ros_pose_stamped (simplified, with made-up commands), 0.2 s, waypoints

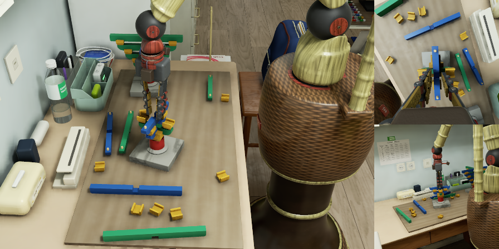R 554 94 195, 1 0 -100, 92 -40 1, 27. Camera 493 1158 955, -3 -79 -61, -100 4 0
pose: {position: {x: 0.5536, y: 0.0938, z: 0.1953}, orientation: {x: 0.837, y: 0.547, z: 0.003, w: 0.001}}
gripper: {position: 0.0275}

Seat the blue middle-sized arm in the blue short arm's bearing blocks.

pose: {position: {x: 0.5590, y: 0.0914, z: 0.1998}, orientation: {x: 0.837, y: 0.547, z: 0.000, w: 0.000}}
